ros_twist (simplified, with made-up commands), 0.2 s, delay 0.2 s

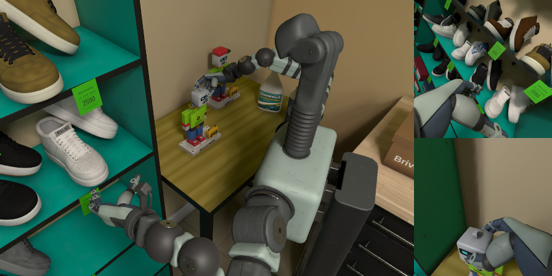R 465 -315 270, 25 72 -65, 95 -32 0, 41, tips 13 12 104, 19 66 105, 5 66 105, -9 36 47. L 376 303 436, 55 -82 -12, -77 -56 30, 81, tips 13 10 103, 18 -89 104, 3 -89 105, -11 -90 102. Base. Camera 9 647 986, 31 -68 -66, -91 -42 1

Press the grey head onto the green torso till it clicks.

right_twist: {linear: {x: 0.031, y: -0.017, z: -0.007}, angular: {x: 0.00, y: 0.00, z: 0.00}}
right_gripper: {position: 0.027}
right_thumb: {thumb_x: 0.000, thumb_y: 0.000, thumb_z: 0.000}
right_index: {index_x: 0.000, index_y: 0.000, index_z: 0.000}
right_middle: {middle_x: 0.000, middle_y: 0.000, middle_z: 0.000}
right_ring: {ring_x: 0.000, ring_y: 0.000, ring_z: 0.000}
left_twist: {linear: {x: -0.002, y: -0.003, z: 0.001}, angular: {x: 0.00, y: 0.00, z: 0.00}}
left_gripper: {position: 0.081}
left_thumb: {thumb_x: 0.000, thumb_y: 0.000, thumb_z: 0.000}
left_index: {index_x: 0.000, index_y: 0.000, index_z: 0.000}
left_middle: {middle_x: 0.000, middle_y: 0.000, middle_z: 0.000}
left_ring: {ring_x: 0.000, ring_y: 0.000, ring_z: 0.000}
cmd_vel: {linear: {x: 0.000, y: 0.000}, angular: {z: 0.00}}
